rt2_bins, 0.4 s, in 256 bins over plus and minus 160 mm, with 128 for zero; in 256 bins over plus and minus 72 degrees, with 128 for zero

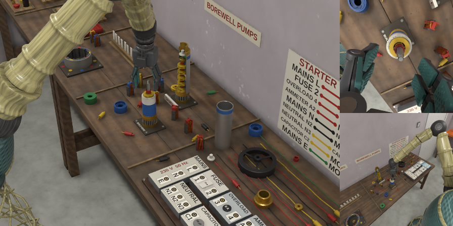R 658 -204 209, 0 0 -100, 50 -86 0, 66. Base. Camera -386 -1409 1248, 56 58 -59, 72 -70 -1

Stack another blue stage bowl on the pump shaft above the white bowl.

0 129 153 160 128 128 141 105 128 128 128
